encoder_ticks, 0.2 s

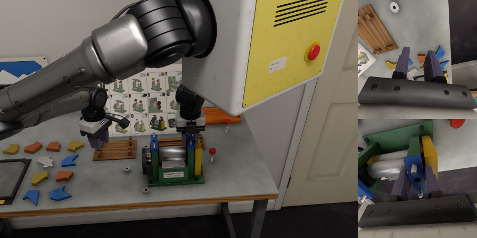R joints 48 16 -107 115 41 -86 -41, 232 4 164, 1 0 -100, -52 -86 0, 30. L joints 47 57 -86 114 54 -71 91, 372 273 189, 0 0 -100, -48 88 0, 30. Torso joints 703. Base. Camera -422 521 830, 66 -48 -57, -59 -81 -1
2594,2230,833,3356,2516,1074,1577,30,2583,2694,1066,3349,2663,1240,3088,30,703,0,0,2048

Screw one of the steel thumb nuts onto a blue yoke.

2605,2233,843,3384,2529,1053,1587,30,2565,2670,1074,3331,2647,1238,3156,40,703,0,0,2048
